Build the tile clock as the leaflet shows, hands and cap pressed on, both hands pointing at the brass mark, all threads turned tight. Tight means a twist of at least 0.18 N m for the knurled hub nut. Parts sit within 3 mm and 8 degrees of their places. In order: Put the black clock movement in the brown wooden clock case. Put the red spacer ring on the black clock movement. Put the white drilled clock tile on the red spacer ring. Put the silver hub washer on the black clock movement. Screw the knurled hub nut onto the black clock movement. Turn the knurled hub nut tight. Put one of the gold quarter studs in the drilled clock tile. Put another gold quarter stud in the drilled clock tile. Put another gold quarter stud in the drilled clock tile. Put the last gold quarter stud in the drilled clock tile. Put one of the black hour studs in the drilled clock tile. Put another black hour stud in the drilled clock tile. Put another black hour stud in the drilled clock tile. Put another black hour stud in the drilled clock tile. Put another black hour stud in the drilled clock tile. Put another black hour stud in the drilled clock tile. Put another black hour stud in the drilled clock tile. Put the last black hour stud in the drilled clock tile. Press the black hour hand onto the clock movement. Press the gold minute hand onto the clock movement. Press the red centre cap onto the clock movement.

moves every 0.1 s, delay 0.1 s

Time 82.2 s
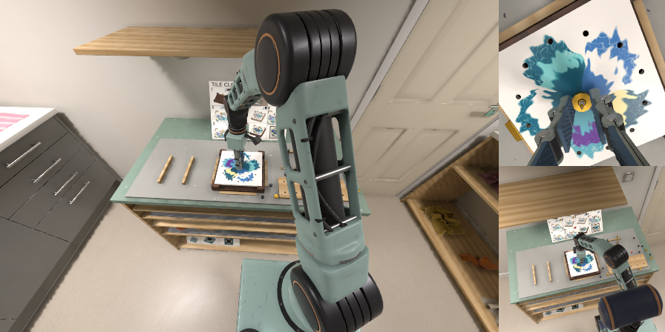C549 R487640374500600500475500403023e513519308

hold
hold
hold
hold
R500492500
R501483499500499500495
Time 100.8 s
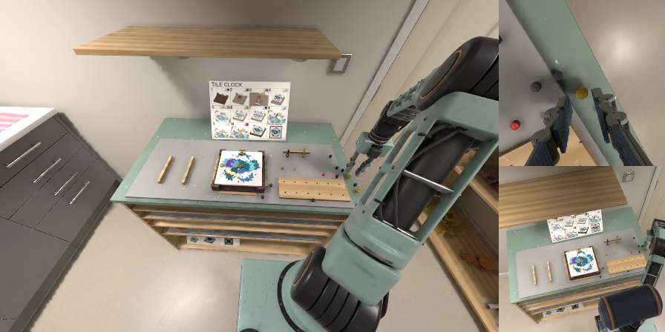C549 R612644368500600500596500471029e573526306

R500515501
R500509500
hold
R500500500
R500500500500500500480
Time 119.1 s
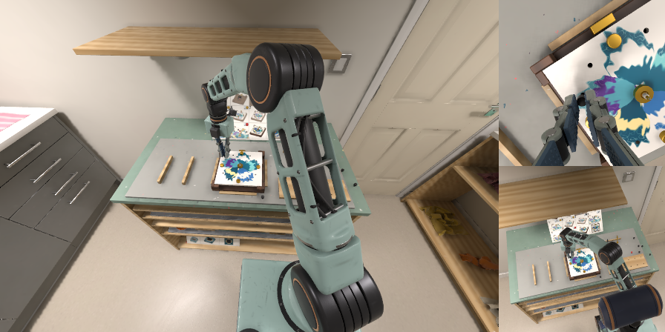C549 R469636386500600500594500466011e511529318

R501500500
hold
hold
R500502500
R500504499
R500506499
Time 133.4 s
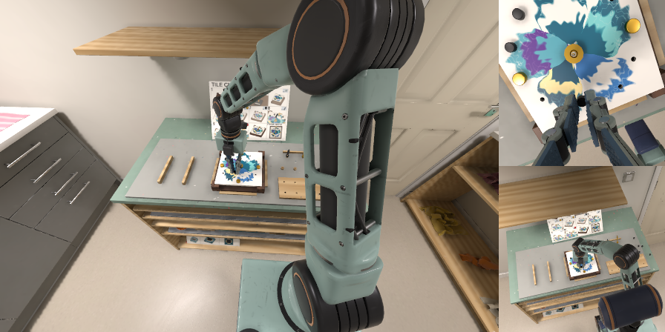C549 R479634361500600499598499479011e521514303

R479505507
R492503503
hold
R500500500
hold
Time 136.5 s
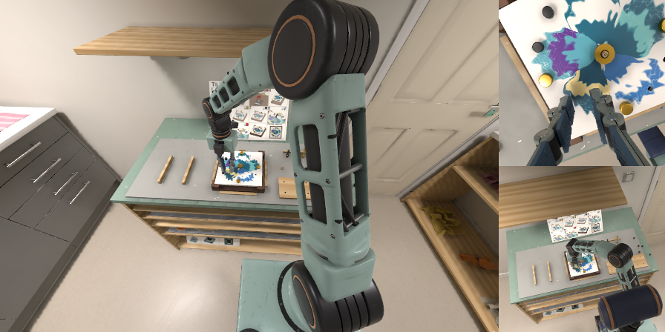C549 R477636365500600500598500479024e518517307

R564500500
R565502500
R566502500499500500500
R566502500
R566502500
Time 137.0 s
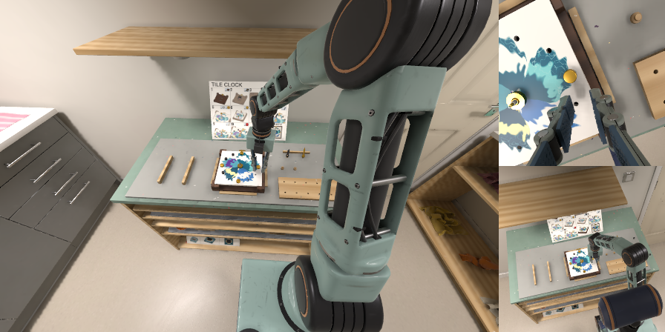C549 R511636365499600500598500479024e532512301

R565502500
R565502500
R565502500
R565502500
R566502500e526505500
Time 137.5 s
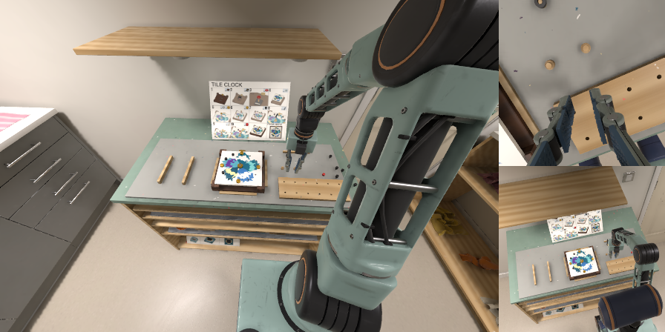C549 R543637366499600500598501479024e544511298

R566502500
R566502500
R563502500
R561502500
R554503500
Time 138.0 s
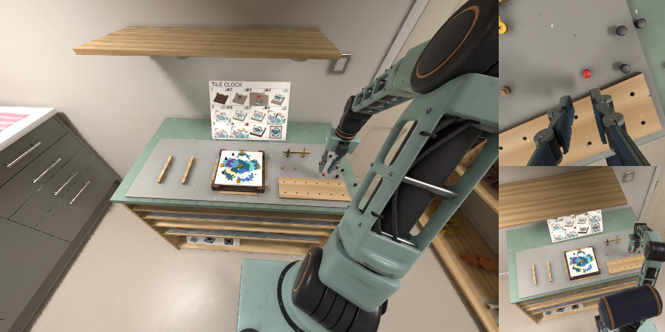C549 R583638366499600500598500479024e559515299

R537505500
R520506500
R508504500
hold
R500500500
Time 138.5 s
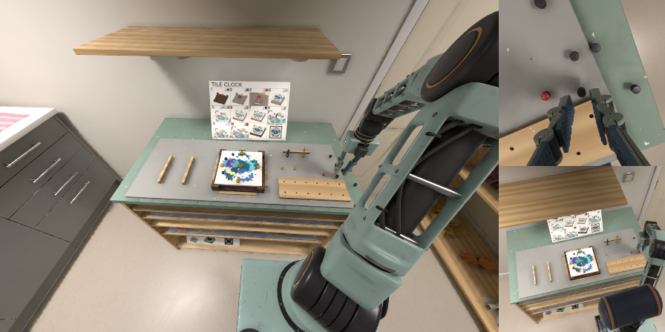C549 R597640366500600500598500479024e567520302

hold
R500501501
R500506501
R500513502
R500516501
R500515501
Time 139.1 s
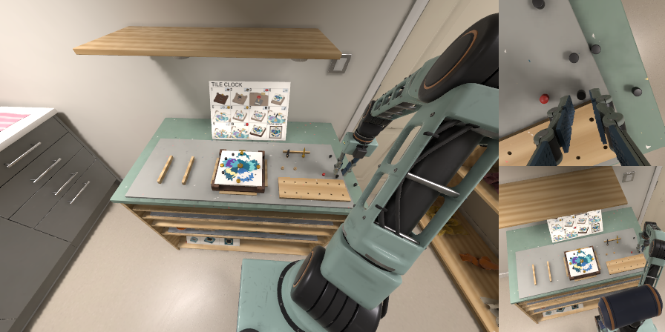C549 R597642366500600500598500479024e567521303

R500509500
R500503500
hold
R500500500500500500482
R500500500
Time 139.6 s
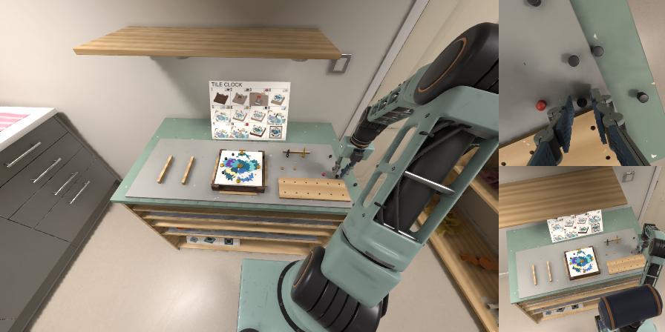C549 R597647367500600500598500479024e568523305

hold
hold
hold
hold
hold
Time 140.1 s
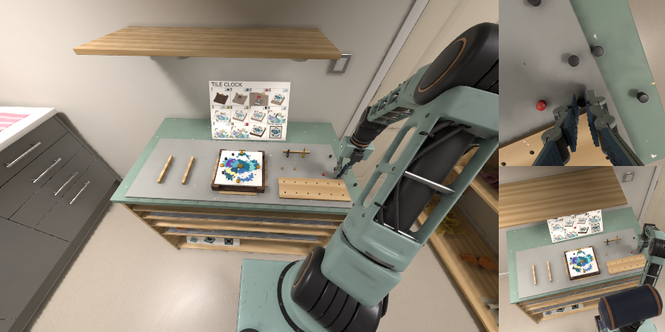C549 R597647367500600500598500479011e568523305

hold
R498493500
R493485500
R477479498
R460476497
R448477496500500500500
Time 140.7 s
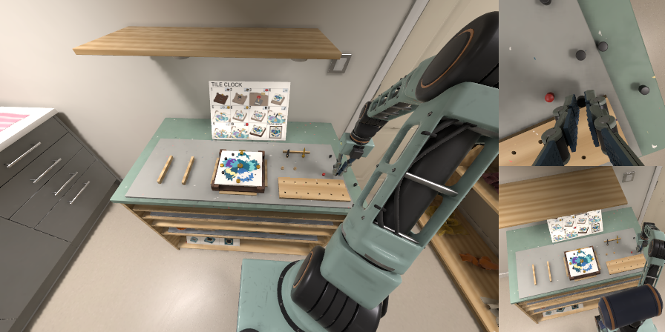C549 R593642366500600500598500479011e564519302

R442479496
R439485496
R437490496
R437496496
R437499496
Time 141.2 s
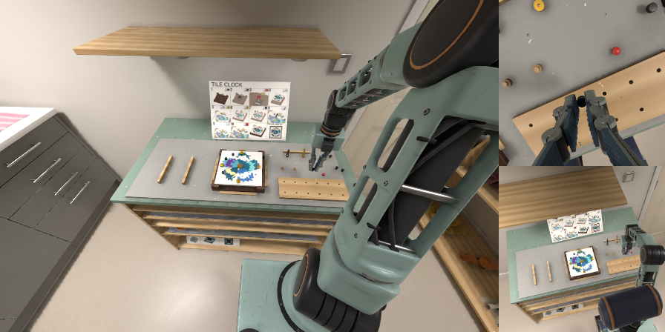C549 R561632364501600500598499479011e549510294

R436500496
R436500495e485497499
R436500495
R436500496
R436500496
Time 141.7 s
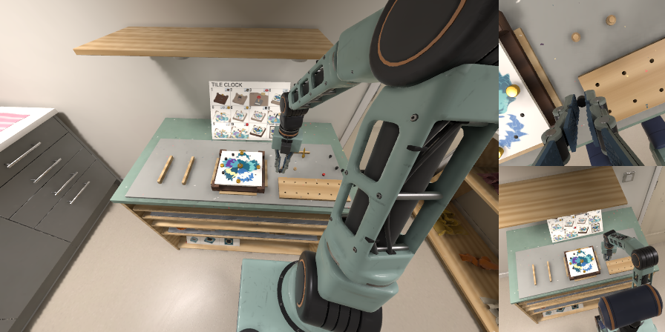C549 R526632361501600500598499479011e538508293

R436500496
R436500496
R437500496
R441502495
R449504496
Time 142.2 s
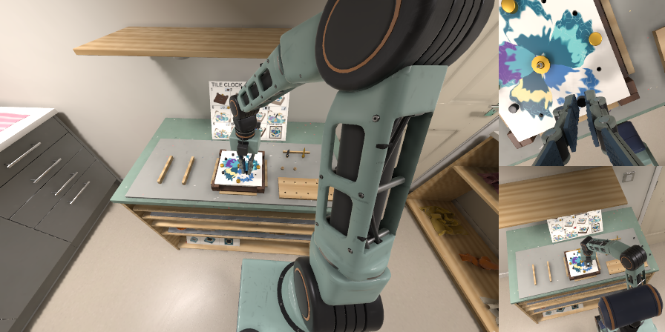C549 R491632358501600500598499479011e527511297

R466508498
R485511500
R496508500
hold
hold
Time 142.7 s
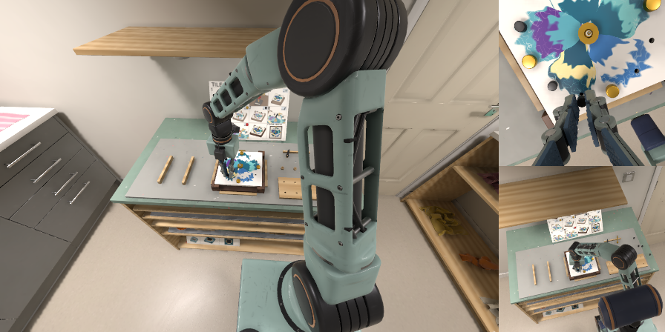C549 R475636357500600500598500479011e520514302

hold
R501502501
R501504501
R501506500
R500507500
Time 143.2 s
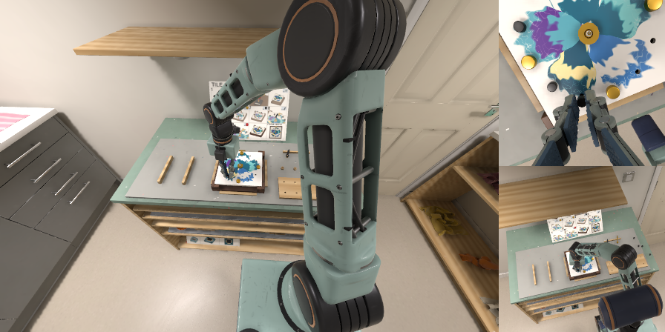C549 R475637357500600500598500479011e520514303

R500509500
R500509500
hold
hold
R500500500
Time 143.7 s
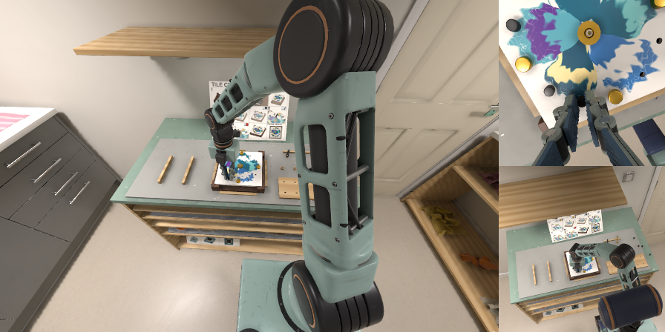C549 R475641357500600500598500479011e519516305

hold
R500500500500500500512
hold
hold
hold
hold
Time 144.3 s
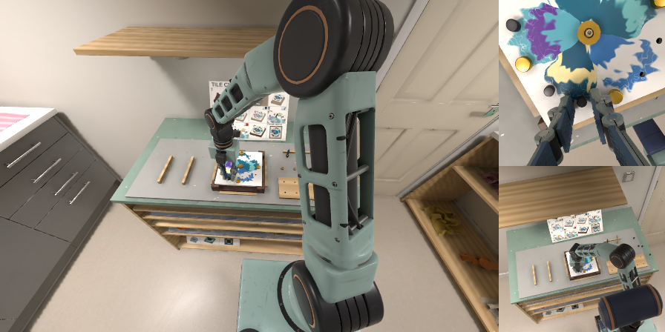C549 R475641357500600500598500479023e519516305

hold
R503493500
R509486501
R527486504500500500503
R545491508
R557496510
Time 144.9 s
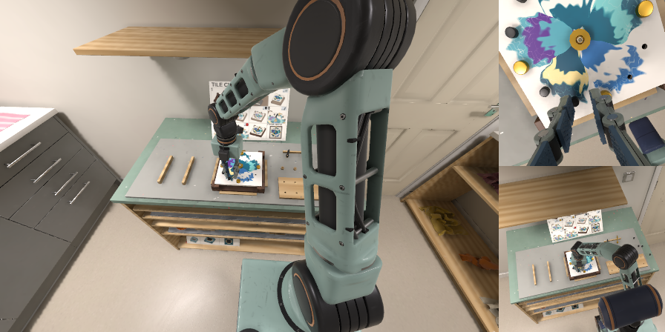C549 R479637357500600500598500479024e523513302

R563499510
R565500510
R565500511e525499497
R565500511e525501499
R566500511
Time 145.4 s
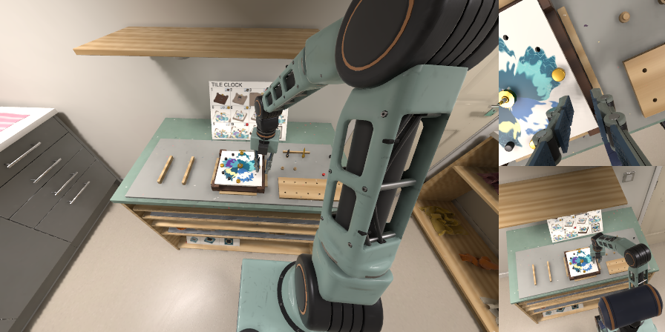C549 R511635363499600500598501479026e536511298

R565500510
R565500510
R565500511
R565500511
R564501510
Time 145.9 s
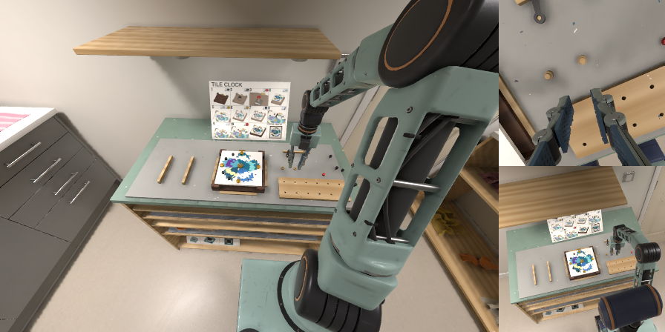C549 R550635370499600500598501479026e548513300

R565500511
R564500511
R564501511
R560503510
R553506508e527519508
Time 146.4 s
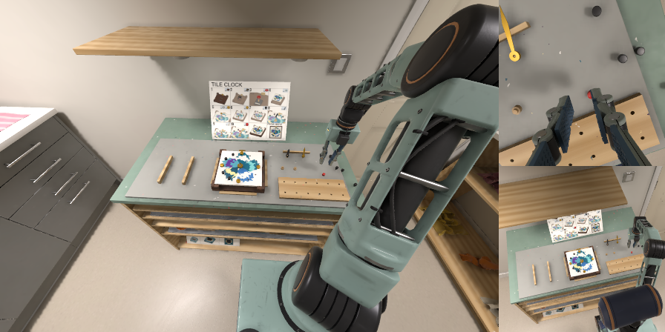C549 R582635376499600500598501479026e563520305

R533512505e520514506
R513515503
R501509502
R499503500
hold
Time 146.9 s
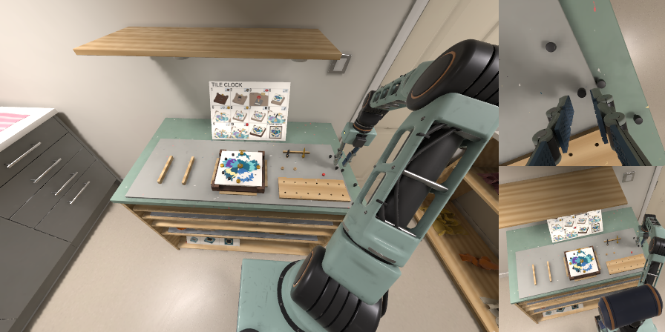C549 R601641379500600500598500479026e572527309

hold
hold
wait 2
R500499501
hold
hold
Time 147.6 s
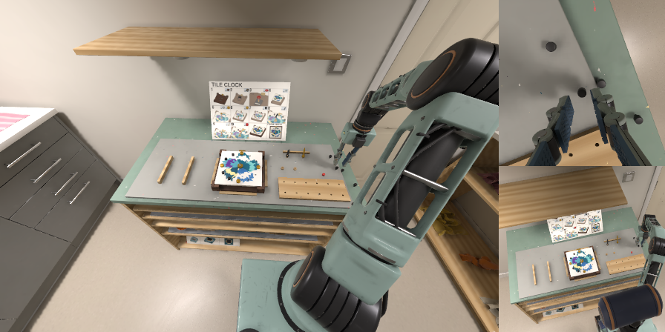C549 R601640379500600500598500479026e571527309

hold
R500508500
R500515500
R500518500
R500515500
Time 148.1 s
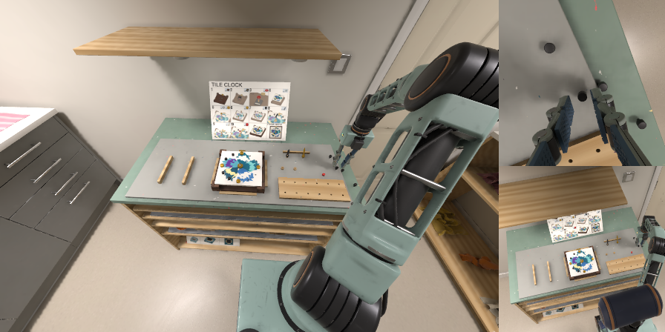C549 R601644379500600500598500479026e572528310

R500509500
hold
hold
R500500500500500500480
hold
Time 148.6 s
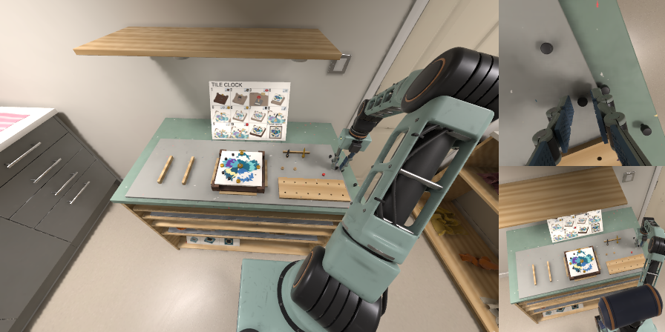C549 R601648379500600500598500479026e573530311

hold
hold
hold
hold
hold
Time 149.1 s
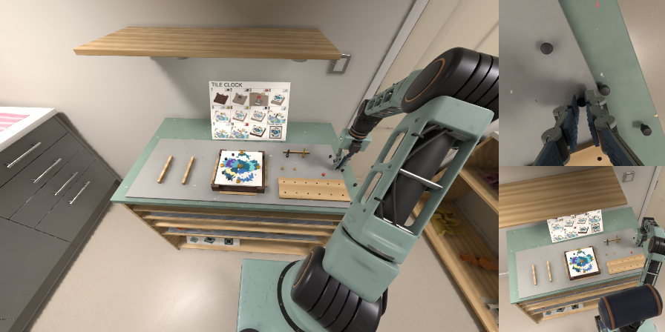C549 R601648379500600500598500479011e573530311

hold
R497492500
R491485501
R473480504
R455481506
R442483508
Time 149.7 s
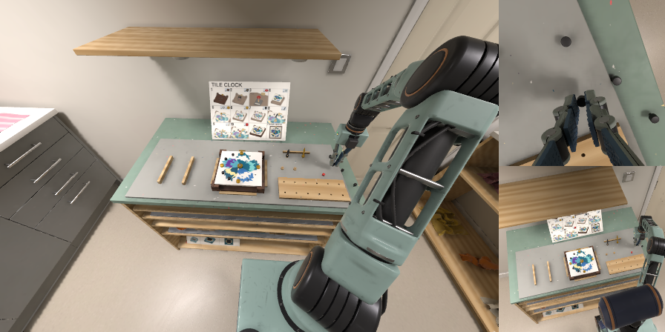C549 R593641380500600500598500479011e569527310

R436486508
R434491509
R434495509
R432498509
R432500509
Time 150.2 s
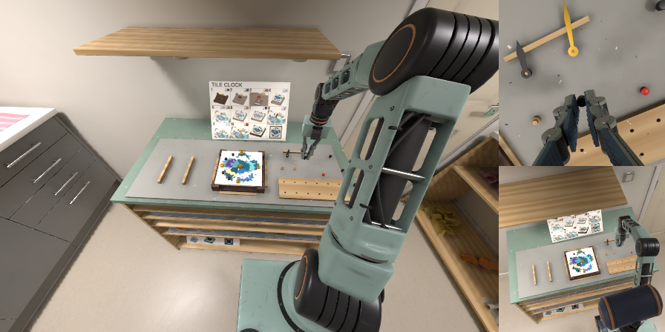C549 R561636384500600500598500479011e553520310

R434501509
R433500509
R434500509e477506510
R434500509e477508511
R437501508e475509511
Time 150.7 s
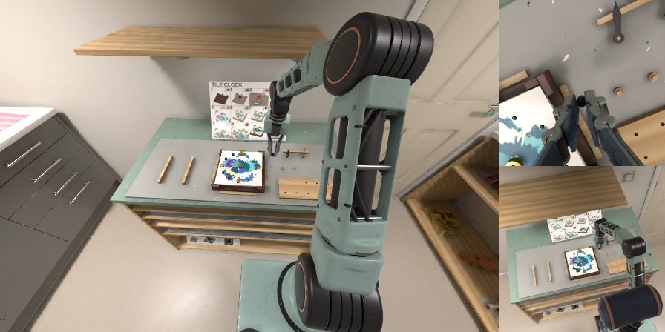C549 R524636388500600500598499479011e539521314

R443501507e475509510
R459500505e483507507
R474500504
R489500502
hold
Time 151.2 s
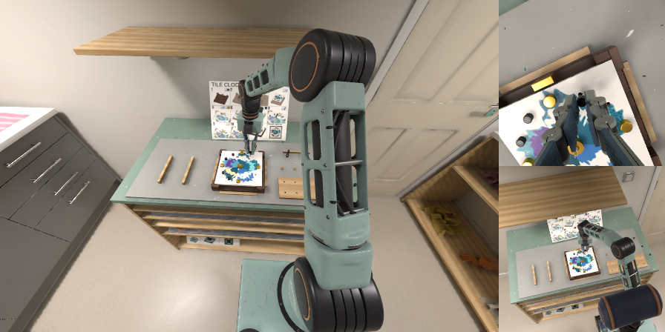C549 R498636392500600500598500479011e527526319

hold
hold
R500502500
R501505501
R501507501
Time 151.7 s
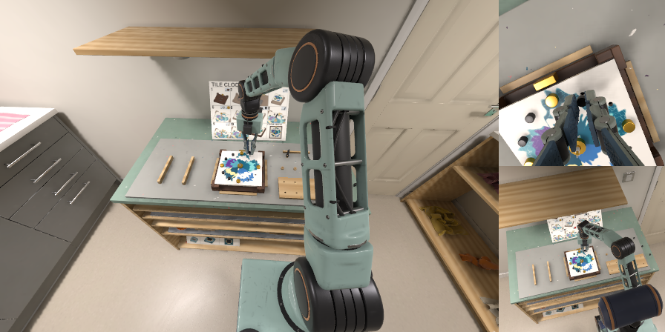C549 R497637392500600500598500479011e527526320

R500507500
R500508500
R500508500
R501506500
hold
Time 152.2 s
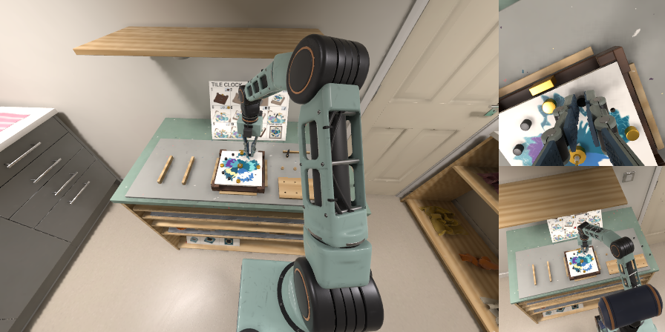C549 R498641392500600500598500479011e527528321

hold
R500501499500500499512
hold
R500500500500500500500
hold
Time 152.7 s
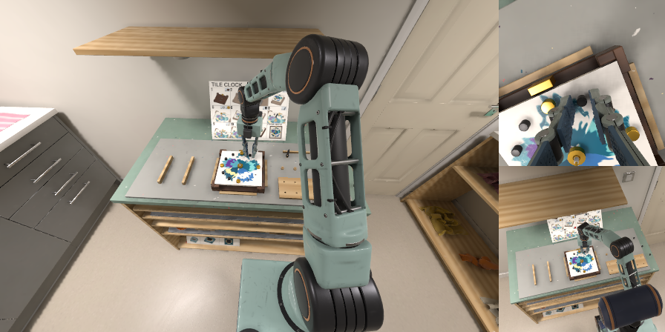C549 R498641392500600500598500479023e527528321

hold
hold
R503493500
R510485501500500500503
R529484502
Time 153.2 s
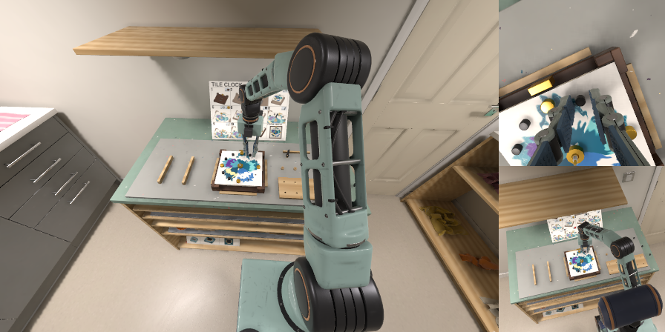C549 R498640392500600500598500479023e527527321

R548488503
R562493503
R567495503
R568498503
R568499503
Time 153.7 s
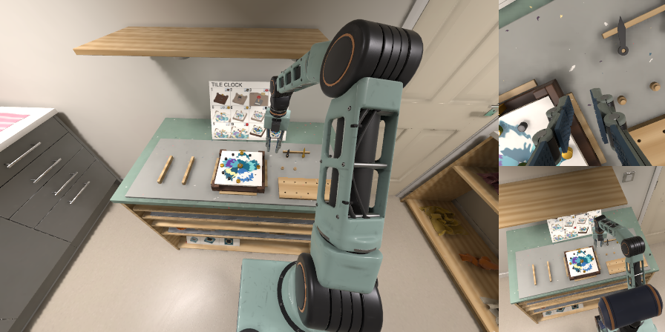C549 R528634394500600500598500479026e539523317

R567499503
R568500504
R569500504e531510501
R568500504
R568500503
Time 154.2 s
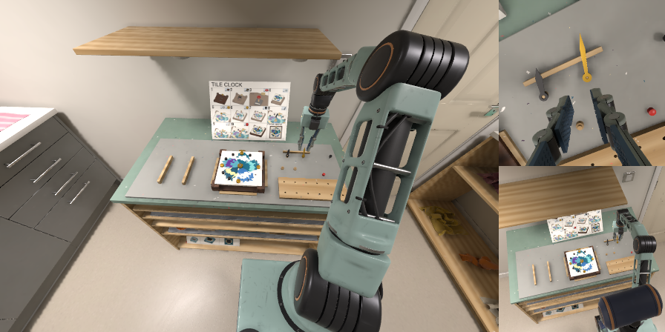C549 R565633396500600500598500479026e554526316

R566501503
R563506503
R555511503
R533515502
R511517501
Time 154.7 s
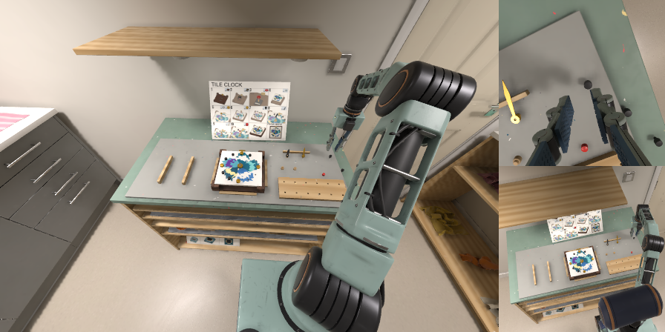C549 R596636398499600500598500479026e570537320

R500511501
hold
R500500500
hold
hold
hold
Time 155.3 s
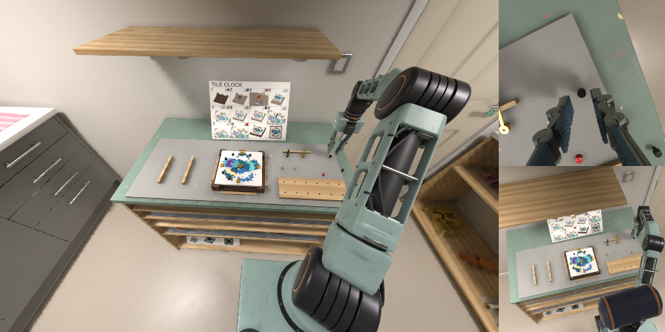C549 R599640398500600500598500479026e571539321

R500507501
R500514501
R500517501
R500514500
R500509500
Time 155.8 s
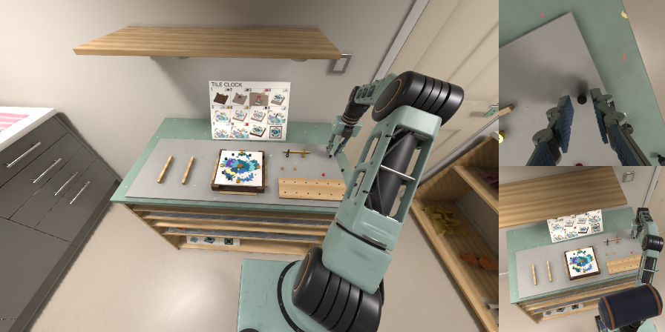C549 R599645398500600500598500479026e572541322

hold
hold
R500499500500500500480
hold
hold
hold
